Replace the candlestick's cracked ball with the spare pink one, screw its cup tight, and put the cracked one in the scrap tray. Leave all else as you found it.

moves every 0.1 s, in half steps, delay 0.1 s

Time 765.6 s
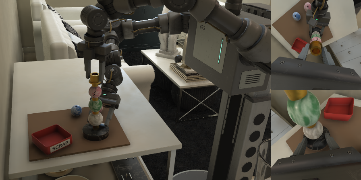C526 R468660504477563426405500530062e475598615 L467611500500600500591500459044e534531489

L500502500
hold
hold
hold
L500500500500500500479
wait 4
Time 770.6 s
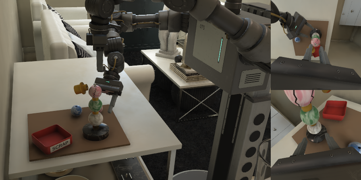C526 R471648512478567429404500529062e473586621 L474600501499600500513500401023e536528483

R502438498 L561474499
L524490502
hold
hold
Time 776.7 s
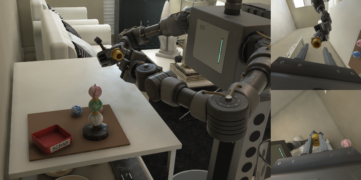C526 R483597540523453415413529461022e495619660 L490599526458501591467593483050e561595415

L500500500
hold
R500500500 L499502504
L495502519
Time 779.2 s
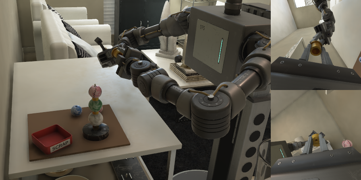C526 R483597540523453415413529460022e496620660 L485599537458500591466593484033e553599423

hold
hold
hold
R500500500500500500540
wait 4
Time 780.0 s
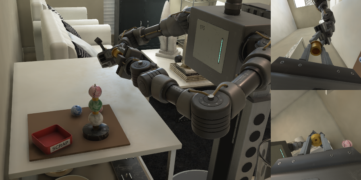C526 R483597540523452415413529460040e496620660 L486599537458500591466593484033e553598423

hold
hold
hold
L506500487
L519498465e527488474
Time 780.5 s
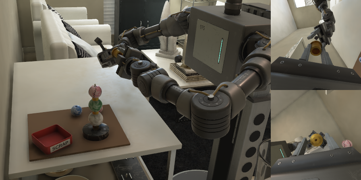C526 R483597540523453415413529460062e496620660 L486599537458500591466593484033e553598423

R497502493508502501500 L527494450491500496500
R487508483522506504500 L529492450473502491500
R476514473537510509500 L528490458456504484500
R465520467551512511500 L525490464445506480500
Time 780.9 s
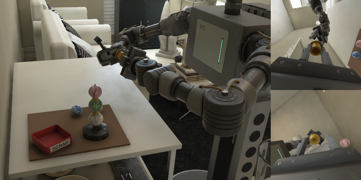C526 R481598538522460411412531465062e495618660 L490598528459511590470592475033e558592417

R462524463558514515500 L524488468441504477500
R463526459562516515500 L523486463437504477500e496346522
R469528456562516515500 L525486462437504477500e496348536
R474528455563516513500 L525484462437504477500e493354552
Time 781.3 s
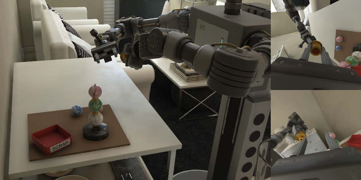C526 R474603531515498401406532486062e489604660 L495596521466550579481579442033e559566416

R476530451563516513500 L527484462437504477500e492364566
R477530447562516515500e450406418 L525480462439504477500e492370578
R482534444562516515500e451404398 L525480460439504477500
R486532441562516515500e457398376 L528478458439506477500e493426562
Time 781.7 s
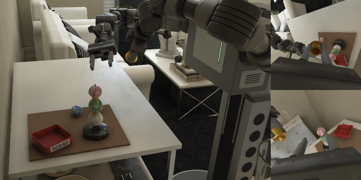C526 R470609521503538408403524507062e481588649 L500593513478582552490552415033e558539427

R494534440563516513500e467398356 L528478458439506477500e494394615
R499532439562516515500 L527478460439506475500
R502528445554514514500 L523476463443504480500
R503522460543512512500 L521482475456504484500
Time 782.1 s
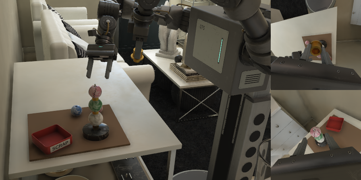C526 R468615509489571431403508524062e474569623 L505588505494598516493516402033e557518448

R503514474530508505500 L511488484472502489500
L503496492
hold
hold
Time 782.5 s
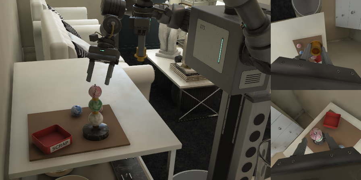C526 R469617505483581444404500529062e475559604 L508586502500600499492499400033e557511462

hold
hold
hold
R500502498
hold
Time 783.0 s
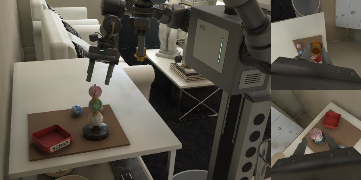C526 R469617505483581444404500529062e475559604 L507586502500600500492500400033e557511462

R502500498
L502498500
hold
R500500500
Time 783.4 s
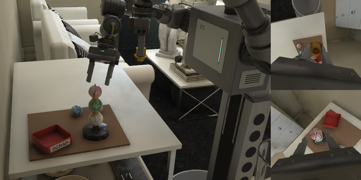C526 R469617504483581444404500529062e475559604 L507586502500600500492500400033e557511462

R500502498
R496514491
R493526482
R492534478
R494532479500500502500
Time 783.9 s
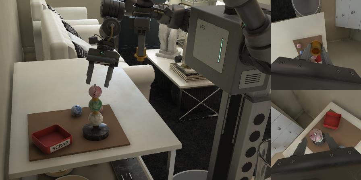C526 R468620503483581444404500529062e475561602 L508586502500600500492500400033e557511462

R493530481
R495526483
R498514489
R499506496
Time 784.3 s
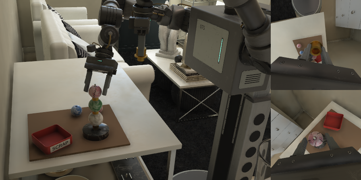C526 R467626499483581444404499529062e475565598 L508586502500600500492500400033e557511462

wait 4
R500498500
hold
hold
R500500502500500500475
hold
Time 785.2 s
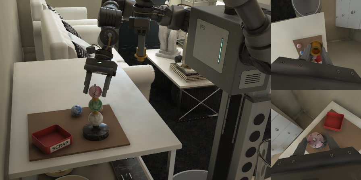C526 R467626498483581444404499529062e475565598 L508586502500600500492500400033e557511462

hold
hold
hold
R500498500
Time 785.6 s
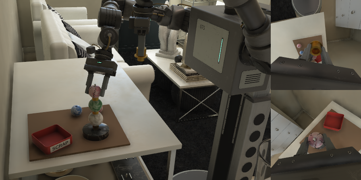C526 R467626499483581444404499529047e475565598 L508586502500600500492500400033e557511462

R500486500
R500464500
R500442500
R500434500
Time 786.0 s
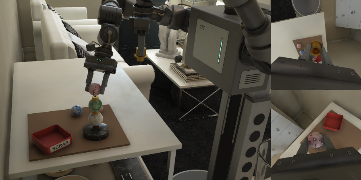C526 R467623498483581444404500529047e475564598 L507586502500600500492500400033e557511462

R498432500
R494434497
R474446487498500500500
R442466471496500501500
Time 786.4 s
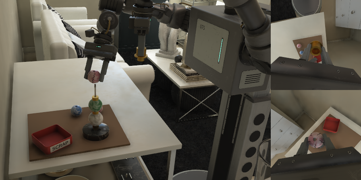C526 R466610498483581444404499529047e477556598 L508586502500600500492500400033e557511462

R412488456493500503500
R394502446491500503500
R390516446489500504500
R391530448489502504500
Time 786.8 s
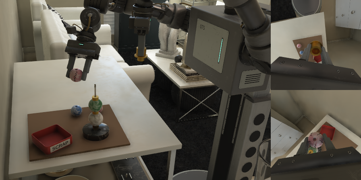C526 R449608490483579441404500529047e478556591 L507586502500600500492500400033e557511462

R406556457491502504500
R427584467
R449608477
R472620487
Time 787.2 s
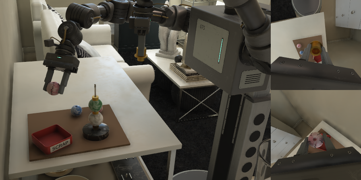C526 R432620482481576437404500529047e480564578 L508586502500600500492500400033e557511462

R485624493
R492626497
R494614497
R498592498
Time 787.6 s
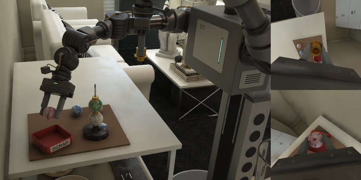C526 R429643480481575437404500529047e482579573 L507586502500600500492500400033e557511462

R498560500
hold
R500504500
hold
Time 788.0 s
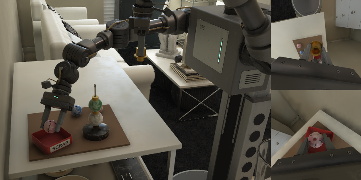C526 R429654480481575437404500529047e483588570 L507586502500600500492500400033e557511462

hold
R504520501
R504540501
R504552501
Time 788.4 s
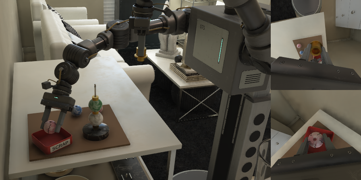C526 R429656480481575437404500529047e483588569 L508586502500600500492500400033e557511462

R502548500
R502538500498500502500
R502528500
R500512500
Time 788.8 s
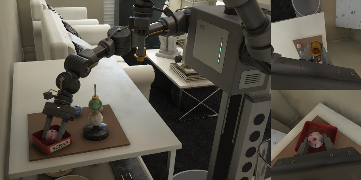C526 R429665480480575437404500529047e485595568 L507586502500600500492500400033e557511462

hold
hold
hold
R500500500500500500500
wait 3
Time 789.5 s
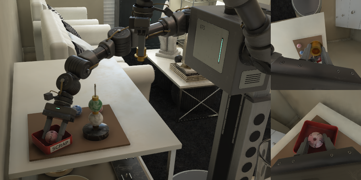C526 R429665480480575436404499530047e486596568 L508586502500600500492500400033e557511462

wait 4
R500498500500500500516
R500500500
hold
hold
hold
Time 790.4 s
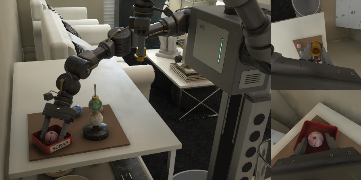C526 R429665480480575437404499530063e486596568 L508586502500600500492500400033e557511462

R503484507
R505462515500500498500
R507438530
R511426541
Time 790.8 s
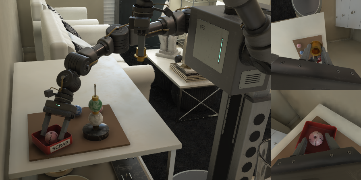C526 R430661481480575437405500530063e483594571 L507586502500600500492500400033e557511462

R517428564502500500500
R521440585504498499500
R522454604
R523464610503498496500
